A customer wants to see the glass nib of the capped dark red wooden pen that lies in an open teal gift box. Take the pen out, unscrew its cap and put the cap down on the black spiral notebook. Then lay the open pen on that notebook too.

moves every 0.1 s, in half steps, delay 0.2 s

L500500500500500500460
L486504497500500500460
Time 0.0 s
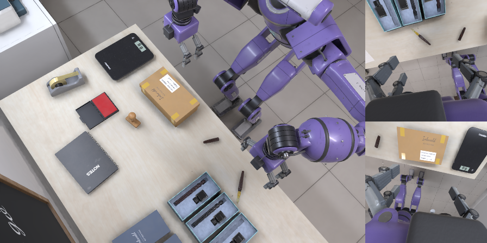C567 R513749424500600500438500579128e485701503 L579762321500600500438500578128e661715334

L466512490500500500460
L438522481
L415532473
L402540471500500500460
L400544473499500501460
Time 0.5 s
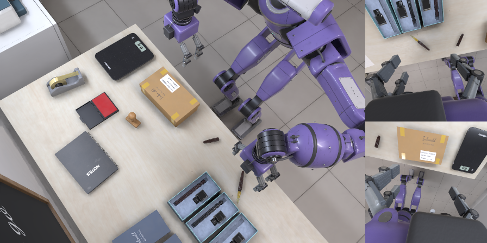C567 R513749424500600500438500579128e485701503 L567767317500600501438500578105e648724329

L405546474497498500460
L407552474497498500460
L410560474497500503460e415530503
L415568473497500503466
L430566478
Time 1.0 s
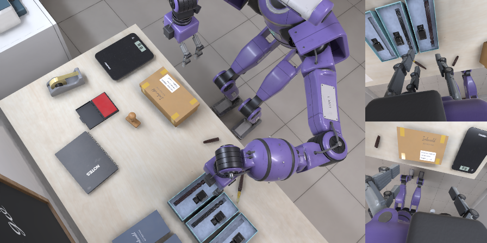C567 R513749424500600500438500579128e485701503 L544779311501600501437500578042e626735327

L448560486
L465546489
L480532494
L490520495
hold
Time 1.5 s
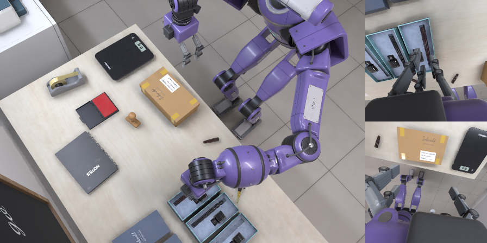C567 R513749424500600500438500579128e485702503 L529794306501600501437500578018e609743329

hold
hold
L499500499
L489506491
L476512484
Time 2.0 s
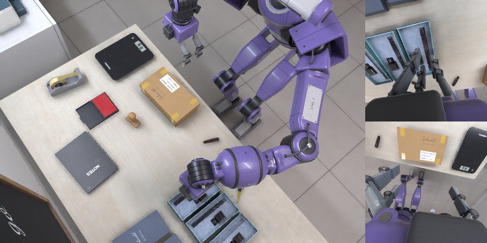C567 R513749424500600500438500579128e485702503 L528796306500600500437500578018e608744330

L472520482
L474528484
L485528490
L493522496
L499518499
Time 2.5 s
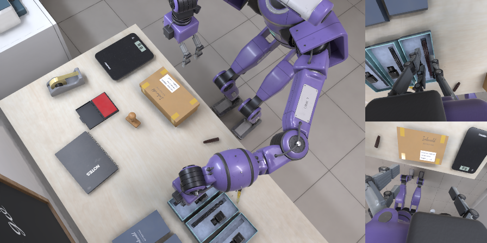C567 R513749424500600500438500579128e485702503 L522801302500600501437500578018e601745332

L500518500
L500516500
L500514500
L500512500
L500510500
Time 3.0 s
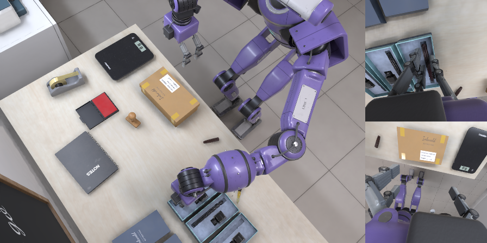C567 R513749424500600500438500579128e485702503 L522806302500600500437500578018e600748333

L500508500
L500508500
hold
hold
L500506500500502500491
hold
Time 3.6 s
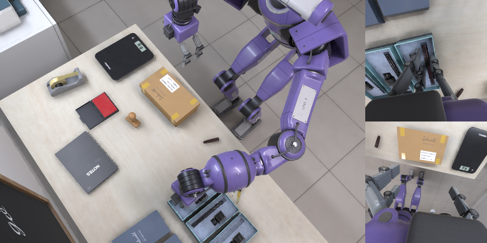C567 R513749424500600500438500579128e485702503 L522808302500600500437500578018e600749333

L500506500500500500500
hold
hold
hold
L500504500
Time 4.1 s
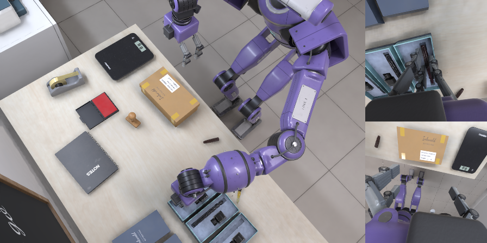C567 R513749424500600500438500579128e485702503 L522808302500600500438500578014e600749333

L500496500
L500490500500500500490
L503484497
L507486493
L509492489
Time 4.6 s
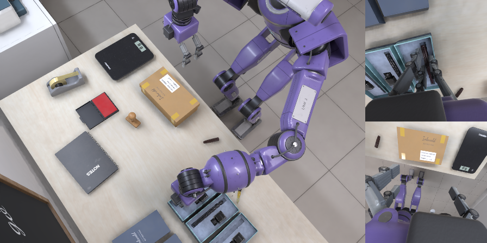C567 R513749424500600500438500579128e485702503 L522806302500600500438500578013e600748333

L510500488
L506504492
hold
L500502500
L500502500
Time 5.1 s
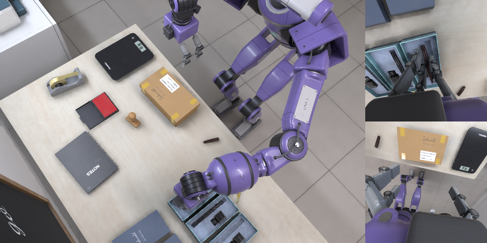C567 R513749424500600500438500579128e485702503 L524806299500600500438500578014e601748332

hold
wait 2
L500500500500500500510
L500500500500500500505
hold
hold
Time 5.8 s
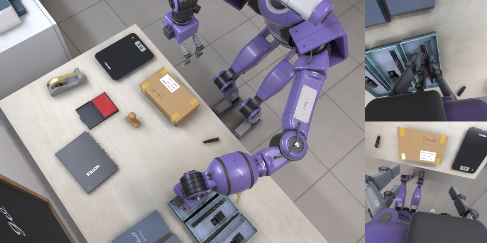C567 R513749424500600500438500579128e485702503 L524806299500600500438500578014e601748332

hold
hold
L499500499
L492504494
L485508490500502500500
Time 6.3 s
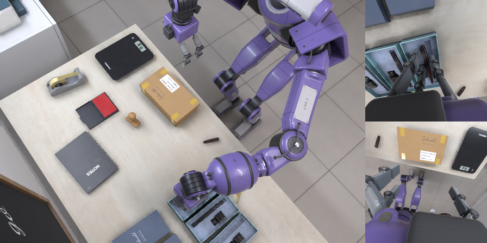C567 R513749424500600500438500579128e485702503 L524806299500600500438500578020e601748333

L485508490
L489504491
hold
hold
hold
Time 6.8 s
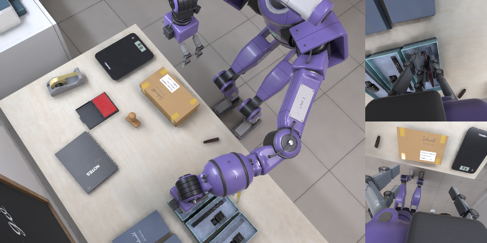C567 R513749424500600500438500579128e485702503 L521807297500600500438500579020e596748334

L500502500500500500489
hold
hold
hold
hold
